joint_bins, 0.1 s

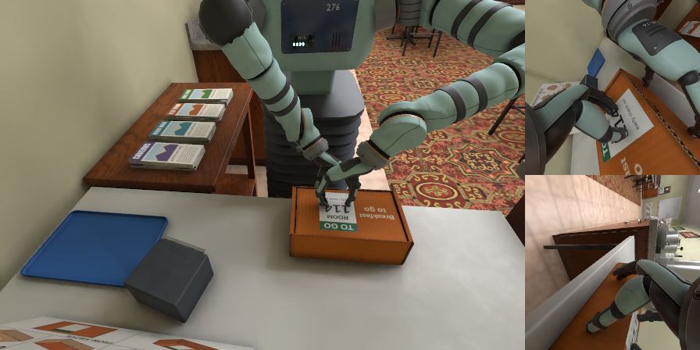R joints 107 15 -132 112 8 -54 98, 395 44 818, 59 -2 -81, -3 100 -5, 81, tips 13 -11 103, 18 89 104, 3 90 105. L joints 76 49 -85 104 87 -37 -9, 464 35 871, 21 -2 -98, -5 100 -3, 35, tips 11 -16 104, 18 -64 105, 4 -63 105. Torso joints 260. Base. Camera 894 -72 1324, -75 -9 -66, -7 100 -6

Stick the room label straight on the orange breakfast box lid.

128 128 128 128 128 128 128 255 128 128 128 128 128 128 128 128 128 127 130 128 134 121 127 135 112 128 128 128 128 128 128 128 128 128 128 128 128 128
